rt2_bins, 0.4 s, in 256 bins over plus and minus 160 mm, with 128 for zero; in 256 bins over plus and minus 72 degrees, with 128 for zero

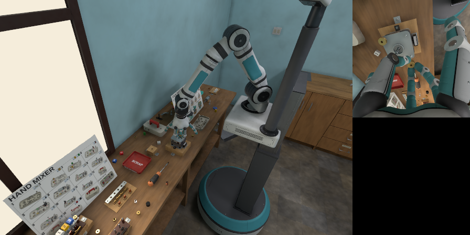R 399 285 155, 0 0 -100, -41 91 0, 15, tips 0 -15 146, 97 -32 141, 9 12 146, -10 13 146, -98 -32 140. Base. Camera -21 1062 958, 40 -69 -60, -86 -51 2

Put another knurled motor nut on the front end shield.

0 128 128 117 128 128 128 255 128 128 128 128 128 128 128 128 128 128 128 128 128 128 128 128 128 128
